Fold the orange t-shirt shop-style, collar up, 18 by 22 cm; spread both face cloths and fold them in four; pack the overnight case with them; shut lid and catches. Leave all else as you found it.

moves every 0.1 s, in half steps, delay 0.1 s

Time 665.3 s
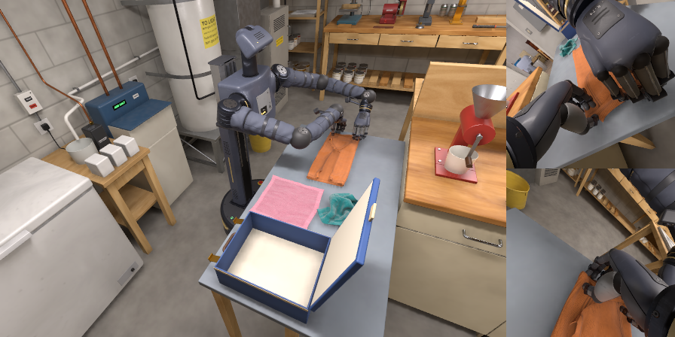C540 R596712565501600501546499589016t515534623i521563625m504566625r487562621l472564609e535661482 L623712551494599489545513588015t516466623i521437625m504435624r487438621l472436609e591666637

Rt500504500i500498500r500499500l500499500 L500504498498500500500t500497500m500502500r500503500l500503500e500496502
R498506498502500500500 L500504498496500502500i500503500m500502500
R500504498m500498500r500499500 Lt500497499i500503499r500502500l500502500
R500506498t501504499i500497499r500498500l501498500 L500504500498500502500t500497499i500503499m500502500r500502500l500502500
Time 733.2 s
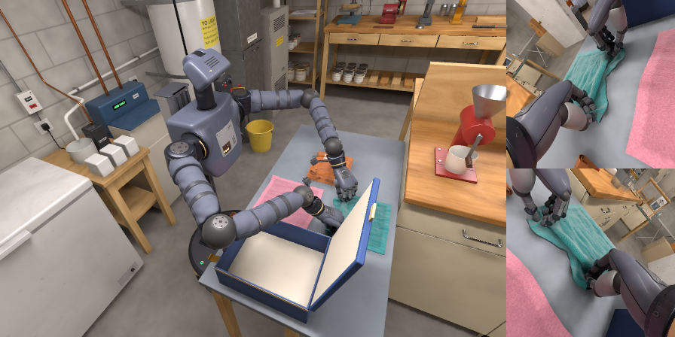C540 R553711401504600499599496490000t514549620i517555625m504551623r488551622l472554609e461650359 L573711439502600496464504593001t514460623i520444625m504443625r487447622l472446610e554645540

Rt503500500i504494498m500503501r500506500l500505500 Lt503492497i501505498m500503499r500496500l500495500
R498500500t501487504i503502500m500507502r500508500l500507500 L500502502t502505501i501498500m500499500r500493500
R496500500t500484504i501504500m500508501r500507500 L498502504t501508501i500496500m499497500r500492500l500494500
R494502501t500481504i501507500m500509501r500506500l500506500 L496502504t501509502i500495501m499496500r500494500l500494500
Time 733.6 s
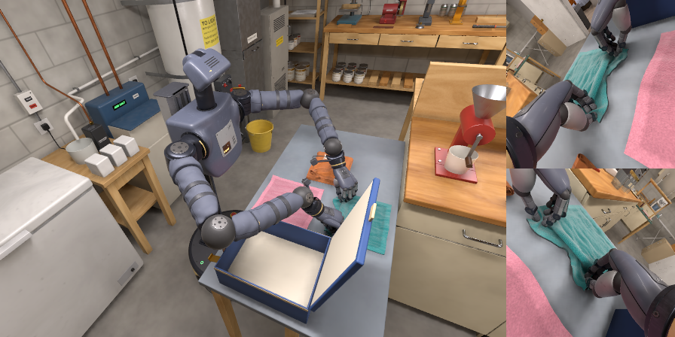C540 R553711400504600500599496490000t515544622i520556625m504555624r488557622l472559609e460650359 L573711439501600496462504592005t515462623i521442625m504442625r487443622l472441609e554645541

R494502501t500483503i501505501 L496502504t501509501i500494500m499495500r500496500l500494500
R492504501t501483502i500505501m500505501r500505500l501506500 L499502506t500509501i500493500m500494500r500496500l500495500
R492504501t500483501i500505500m500504500r500505500l501505500 L499502506t500508500i500494500m500495500r500497500l500496500
R492506501t500485501i500504500l500505500 L498502504t500509500i500493500m500494500r500496500l500496500
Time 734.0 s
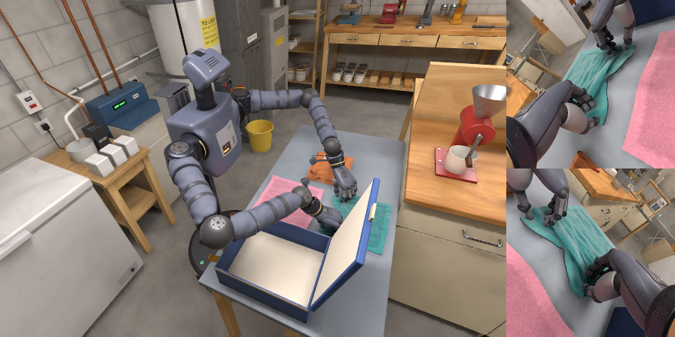C540 R552711401505600500599495490018t515530624i521563626m504563625r487563621l472565609e459650358 L572711440501600496462504592020t515471624i521436625m504435625r487437622l472435610e554645542

R494506501t500487501i500504500m500504500r500504500l500504500 L498502504t500509500i500494500m500493500r500495500l500495500
R494506501t500489500i500503500r500503500l500503500 L499502506t500508500i500497500
R492506501t500489500i500504500m500505500r500505500l500504500 L499502506t500508500i500497501m501494500r500495500l500496500
R492506501 L499502506i500499500m500499500r500497500
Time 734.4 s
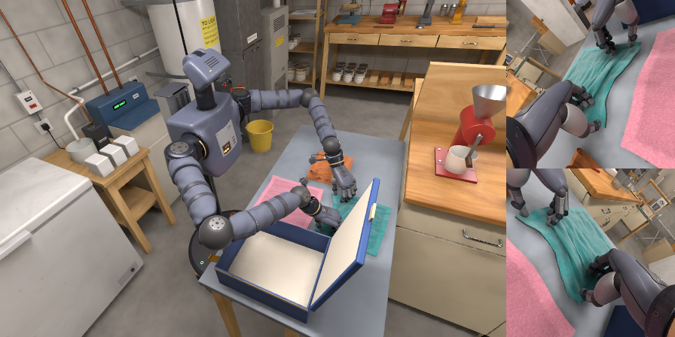C540 R551711401505600500599495490033t515520624i521567625m504568625r487568622l473570609e458650358 L572711441501600496462504592034t515478624i521430625m504428625r487431622l472429610e554645543

R492506499t500491500i500505500m500505500r500505500l500505500 L498502504t500507500i500498500m500498500r500496500l500496500
R492506499t500493500i500503500m500503500r500503500 L498502504i500498500
R494506501500500502500t499492500i500505500m500504500r500504500l500505500 L498502504t500506500i500495500m500497500r500496500l500495500
R494506501t499494501i500503500 L498502504502500500500i500495500m500498500
